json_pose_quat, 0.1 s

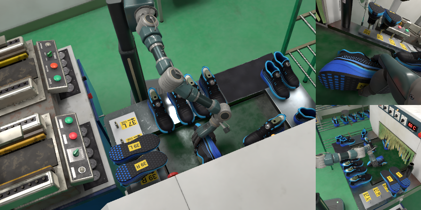R 278 -700 18, -4 -30 -95, -99 -11 8, 86, tips 15 -5 124, 20 101 124, 4 92 126, -12 98 121, -28 104 103. Base. Camera 146 -1450 1711, -5 52 -85, 99 -9 -11
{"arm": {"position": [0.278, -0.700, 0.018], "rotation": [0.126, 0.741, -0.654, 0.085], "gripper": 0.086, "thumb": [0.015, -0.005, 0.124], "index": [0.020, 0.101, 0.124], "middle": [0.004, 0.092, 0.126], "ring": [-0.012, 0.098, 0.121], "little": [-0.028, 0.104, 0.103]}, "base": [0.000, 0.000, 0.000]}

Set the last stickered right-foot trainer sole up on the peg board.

{"arm": {"position": [0.277, -0.700, 0.018], "rotation": [0.127, 0.741, -0.654, 0.084], "gripper": 0.067, "thumb": [0.016, 0.031, 0.125], "index": [0.020, 0.080, 0.128], "middle": [0.004, 0.063, 0.121], "ring": [-0.012, 0.086, 0.121]}, "base": [0.000, 0.000, -0.001]}
